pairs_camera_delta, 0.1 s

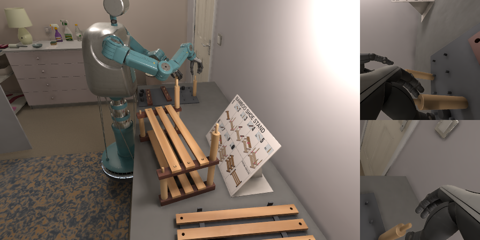R 117 -355 1560, -1 83 55, 79 -33 51, 41, tips 15 19 124, 21 75 125, 4 74 125. L -26 -336 1656, 30 56 77, -79 -31 53, 45, tips 15 -17 124, 21 -77 125, 5 -76 125. Base. Camera 767, 0 -83 -55

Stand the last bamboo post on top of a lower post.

R: position x=+0 y=+2 z=+2 thumb thumb_x=+0 thumb_y=+0 thumb_z=+0 index index_x=+0 index_y=+0 index_z=+0 middle middle_x=+0 middle_y=+0 middle_z=+0 | L: position x=+0 y=+0 z=+1 rotation rx=-6.9 ry=-4.2 rz=+4.5 grip=+1 thumb thumb_x=+0 thumb_y=+1 thumb_z=+0 index index_x=+0 index_y=-1 index_z=+0 middle middle_x=+0 middle_y=+0 middle_z=+0 | base forward=+0 left=+0 turn_left=+0.0
